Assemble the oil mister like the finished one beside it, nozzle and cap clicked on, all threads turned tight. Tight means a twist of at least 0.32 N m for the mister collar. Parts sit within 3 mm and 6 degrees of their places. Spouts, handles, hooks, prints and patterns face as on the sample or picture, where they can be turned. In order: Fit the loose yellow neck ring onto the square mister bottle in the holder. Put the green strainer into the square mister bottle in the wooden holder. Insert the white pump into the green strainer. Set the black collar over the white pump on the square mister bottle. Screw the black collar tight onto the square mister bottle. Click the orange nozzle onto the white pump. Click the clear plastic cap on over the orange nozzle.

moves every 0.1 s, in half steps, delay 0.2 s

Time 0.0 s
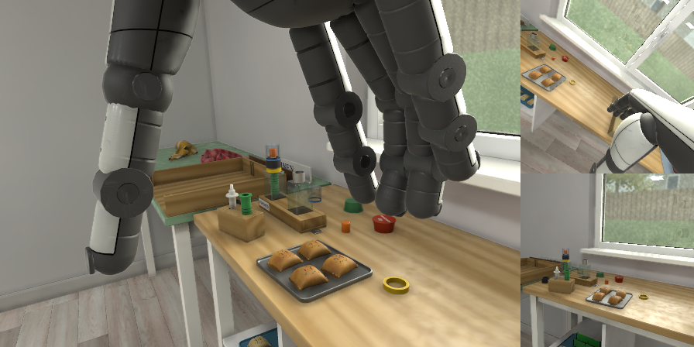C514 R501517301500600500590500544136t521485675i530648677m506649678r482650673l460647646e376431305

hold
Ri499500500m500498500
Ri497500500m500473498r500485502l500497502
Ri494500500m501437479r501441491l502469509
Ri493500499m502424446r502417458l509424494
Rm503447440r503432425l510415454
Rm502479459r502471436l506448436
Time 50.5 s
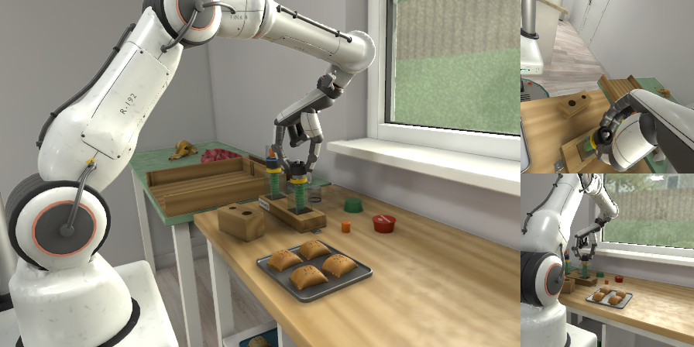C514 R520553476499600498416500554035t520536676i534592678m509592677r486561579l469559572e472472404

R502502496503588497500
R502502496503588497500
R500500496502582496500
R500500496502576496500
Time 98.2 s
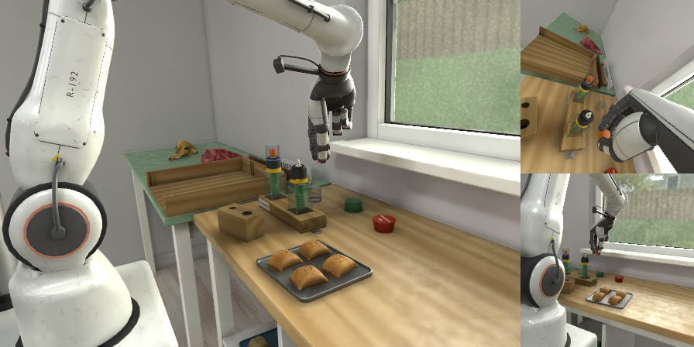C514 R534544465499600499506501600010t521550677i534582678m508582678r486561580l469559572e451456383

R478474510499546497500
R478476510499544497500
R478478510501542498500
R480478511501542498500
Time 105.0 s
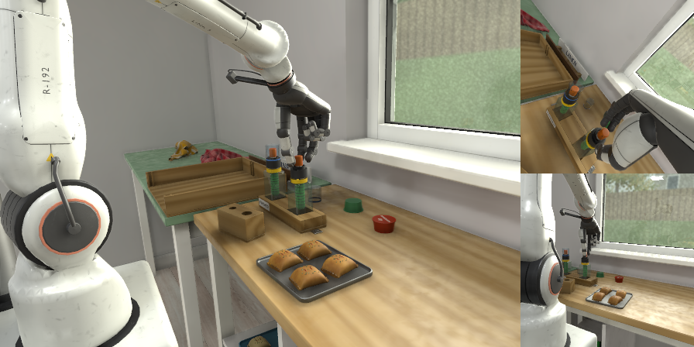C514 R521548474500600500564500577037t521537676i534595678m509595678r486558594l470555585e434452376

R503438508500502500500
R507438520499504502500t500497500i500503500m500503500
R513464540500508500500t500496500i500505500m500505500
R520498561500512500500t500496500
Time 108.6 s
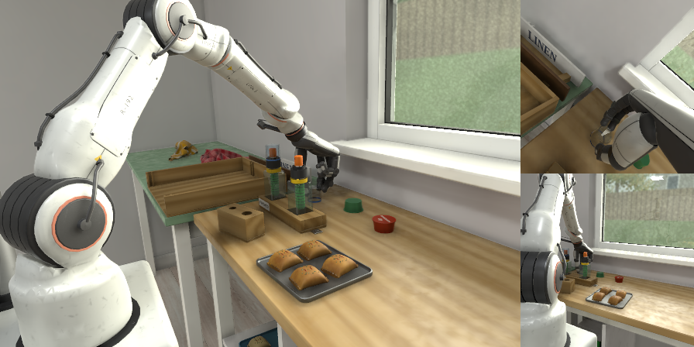C514 R536582518500600500581500558038t521537677i534596678m509597678r486558594l470555585e460473418

Rm500496500
Ri500499500m500501500
Rt501514497i499493498m499496498r500500498l500500498
R499496497t501519496i499491498m499493498r500500496l501501496
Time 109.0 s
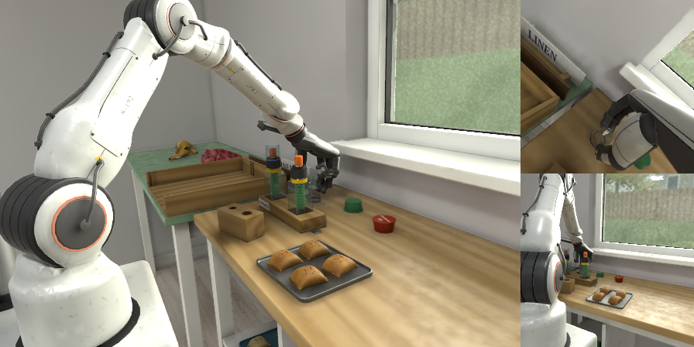C514 R536583518500600500581500558036t521536677i534595678m509593678r486558594l470555585e460474418

R499478497m500493498r500500496
R499454497t502519495i499489497m500491497r500500496l501501496
R498424499t502523494i498487497m500489496r500500496l501501497
R499408497t502524493i498486496r500500496l501501497
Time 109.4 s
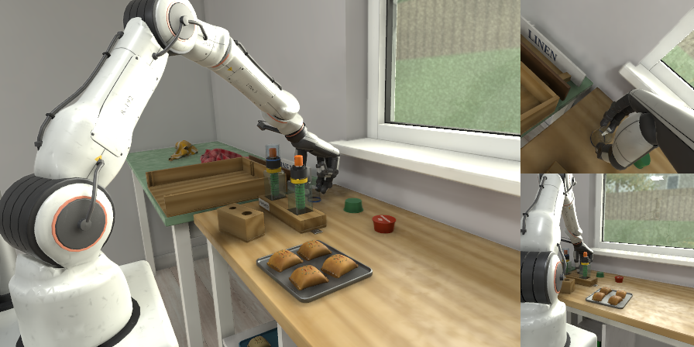C514 R536583518500600500581500558033t521539676i534594678m509592677r486558591l470556582e460473417

R501394498t502526492i498486496m499488495r499501496l500501497
R499392497t503530490i498484495m499487494r499501496l500501497
R498390495t504533489i497482495m499485494r500501496l500501497
R495392487t504535488i497481494m500484494r500501496l500501497
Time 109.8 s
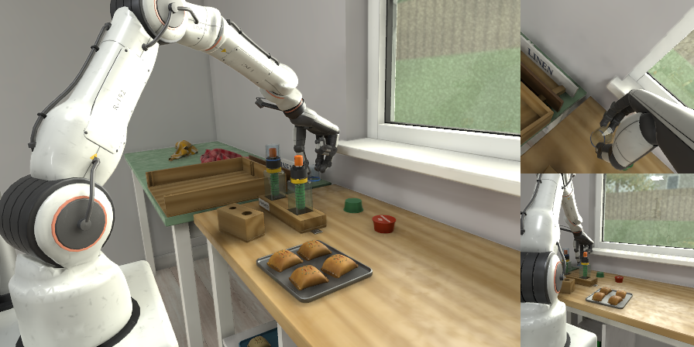C514 R536566518500600500581500558032t521539676i534593678m509592677r486558586l470557578e457469413

R489402465l500501497
R480416444r499502498
R472442421
R468468406
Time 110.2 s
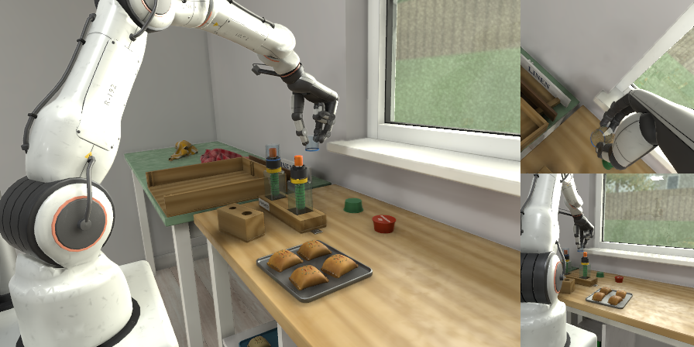C514 R535540515500600500581500558031t521540676i534593678m509591677r486559581l469559573e453464406

R465492398
R465506398
R467512404
R469512413
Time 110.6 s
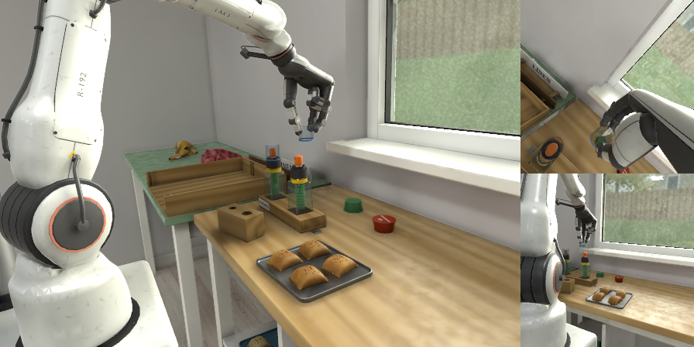C514 R528532496501600501581499558031t521540676i534593678m509591677r485560580l469559572e443456390

R477518432
R485524457
R493532480
R497534492t503528491i497484495m499487495r500501498
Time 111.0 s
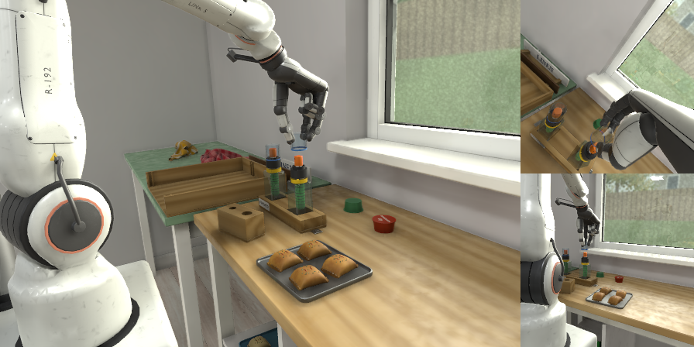C514 R522535478501600501581499558031t521540676i534593678m509591677r485560580l469559572e433452376

R499522497t503523493i497486496m500490496
Rr500501499
Rt503526492m500489495
Rt502524493m499490496
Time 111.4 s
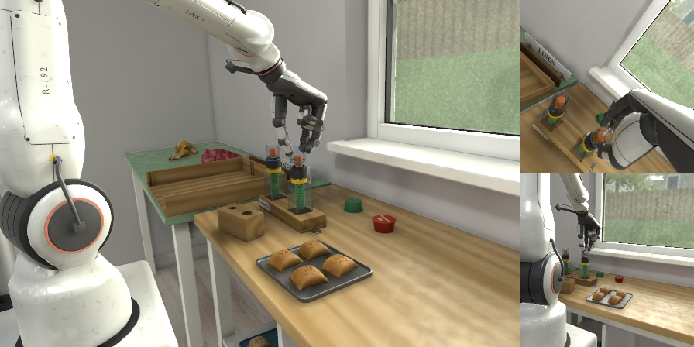C514 R521542475500600500581500558031t521540676i534594678m509591677r486561579l469559572e432452375

hold
Rm500490496
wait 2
R502508496
R502516496503500499500
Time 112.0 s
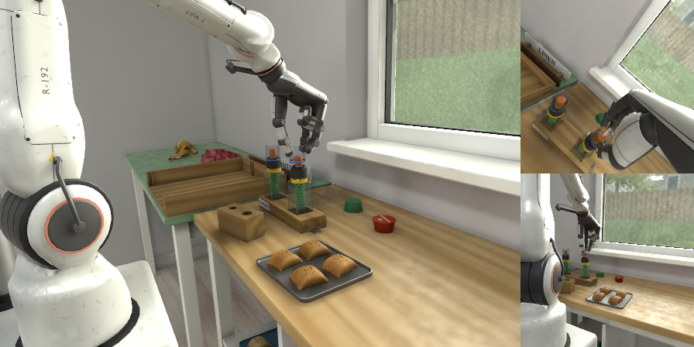C514 R521542475500600500581500558031t521540676i533594678m509591677r486561579l469559572e432452375

R501518498
R499514497
R499510497
hold
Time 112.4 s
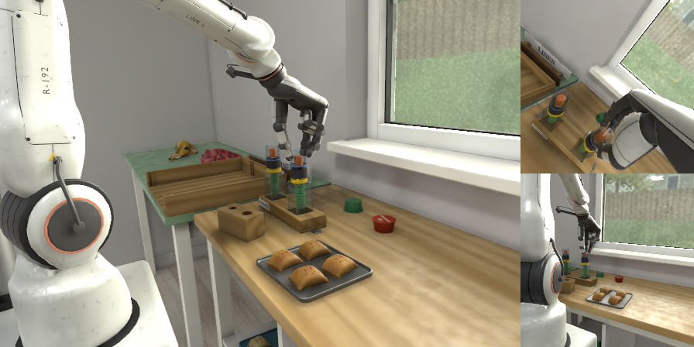C514 R521545475500600501581499558032t521540676i533594678m509591677r486561579l469559572e433452376

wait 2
R501504498
R501508498t502528491i498484495m500488495
R499512497t502531490i498482495m500487495
R499518497t503535488i497481494m499485494
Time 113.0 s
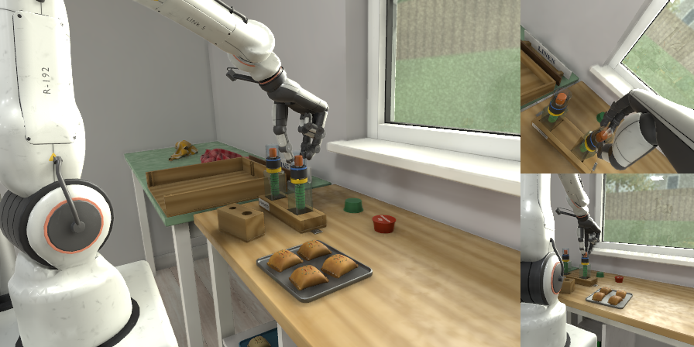C514 R521546475500600501581499558031t521540676i533594678m509591677r486561579l469559572e433452376

R499522497i497481494
R499524497
R499528497t504535488i498482495
R499534497
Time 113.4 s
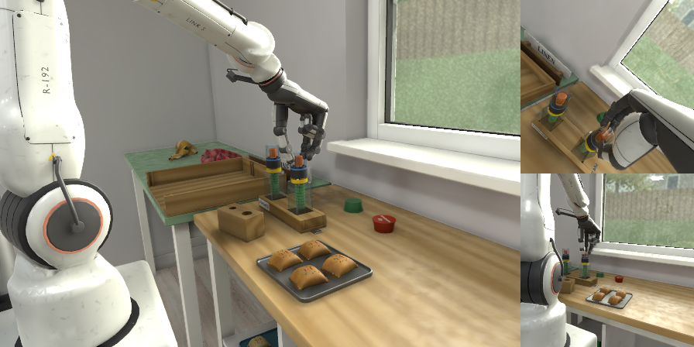C514 R521546475501600502581498558031t520540676i534593678m508591677r486561579l469559572e433452376

R499538497
R499542497
R499546497
R502500501500500500500
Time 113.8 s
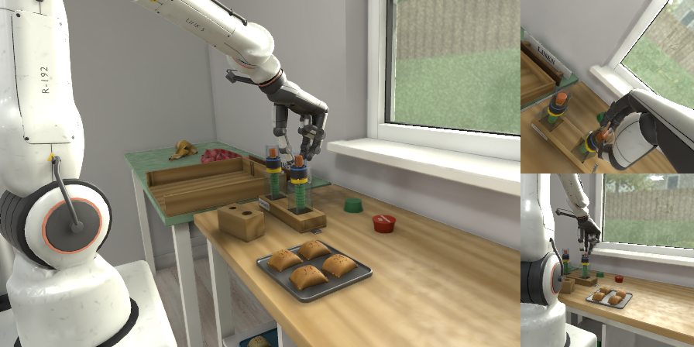C514 R521547475501600502581498558030t520540676i534593678m508591676r486561579l469559572e433452376

hold
hold
hold
hold
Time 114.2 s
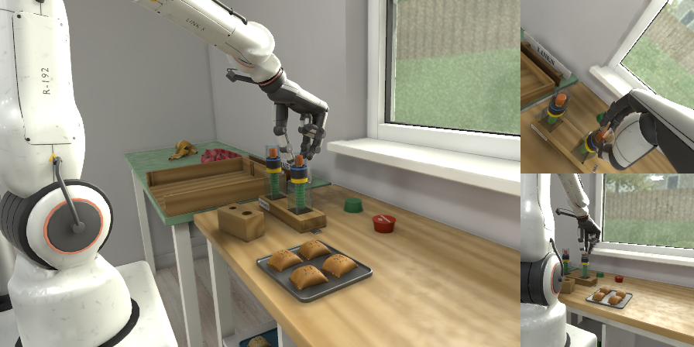C514 R521546476501600502581498558030t520540676i534593678m508591677r486561579l469559572e433452376

hold
Rt503525493i498487496m500489496
Rt501507498i499496499m500497499
R501502498t500499500i500501500m500501500
Rt500499500i500502500m500501500
R500500500t500499500i500502500m500502500
R500496500t500499500i500502500m500503500
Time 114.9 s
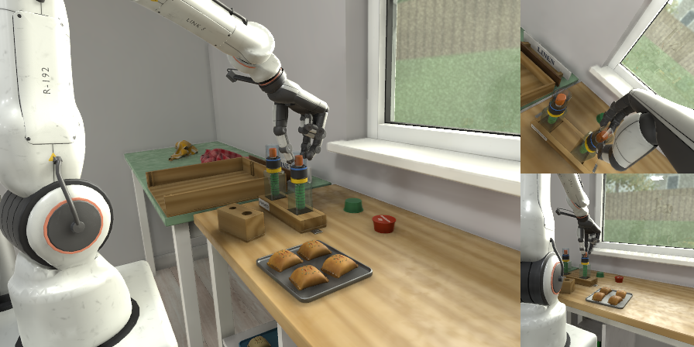C514 R521546476501600502581498558032t520539676i534594678m508591677r486561579l469559572e433452376

R501482498t500496500i500505500m500507500r500499502l500499502
R499464497t501495501r500498506l500498505
R497440497t502495501i499503500m501504501r500498505l501497508
R494424493i499502500m501503501r500498508l501499505
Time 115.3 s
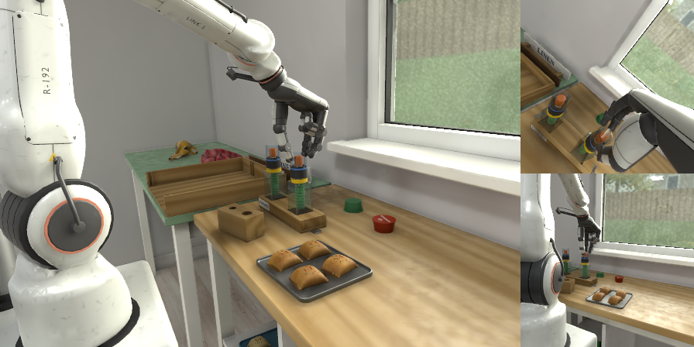C514 R521544476501600502581498558042t520534676i535599678m508597677r486560580l469559573e433452376

R483424480t500493500i499507500m501508501r500500505
R471434466t500492500i500509500m500509500r500501505l501500502
R458450454m500507500r500500503l500500502
R454468450r500500503l500500502
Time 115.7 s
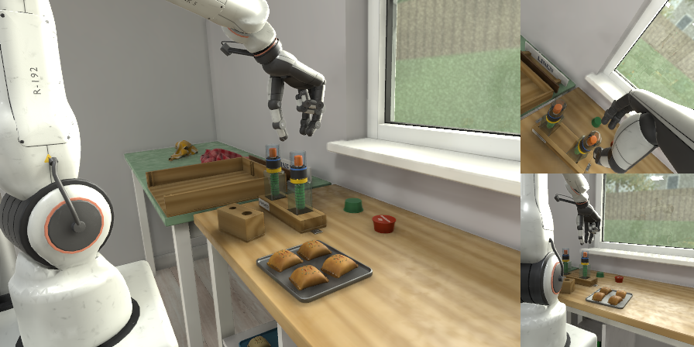C514 R519529473502600502581497558056t521528677i533605678m509605678r486558589l469557579e429452371

R461484458r500499502l500500502
R475492472r500499502l501500502
R486496486
Rl501499501
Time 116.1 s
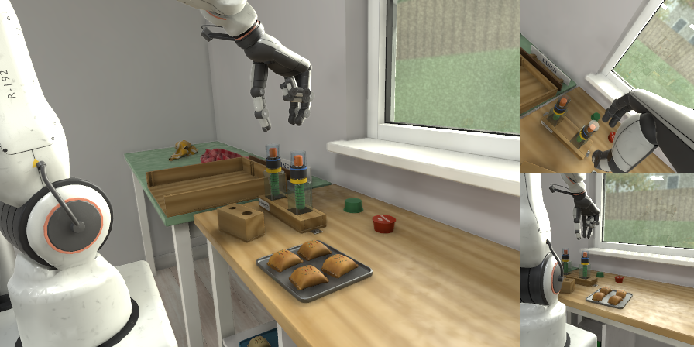C514 R511523465502600503581497558065t521523677i534609678m509609678r486558592l469557582e420453361

Rl500499501
Rl500499501
hold
hold
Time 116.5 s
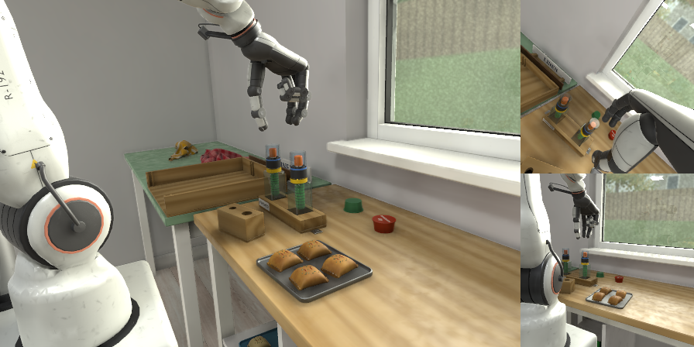C514 R509522463501600502581497558065t521523677i534609678m509609678r486557593l469556584e419453359

R501502498
hold
hold
hold
hold
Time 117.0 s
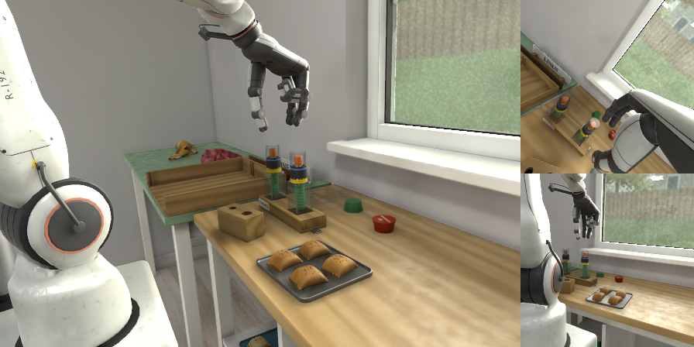C514 R509523463501600502581498558065t521523677i534609678m509609678r486557593l469555584e419453359

hold
hold
hold
hold
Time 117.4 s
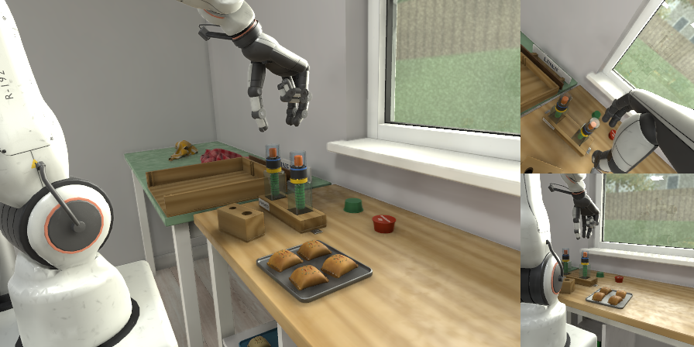C514 R509523463501600502581498558065t521523677i534609678m509609678r486557593l469555584e419453359

hold
hold
hold
hold
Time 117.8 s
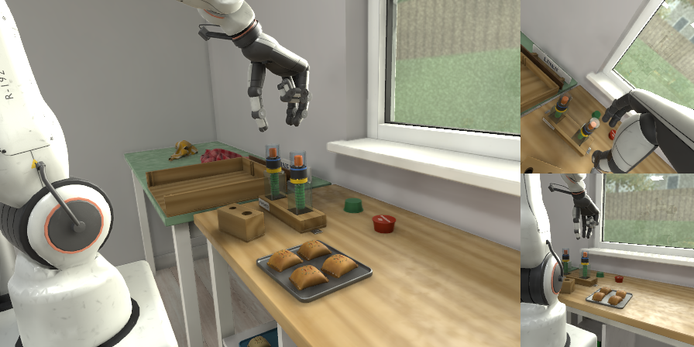C514 R509523463501600502581498558065t521523677i534609678m509609678r486557593l469555584e419453359

done
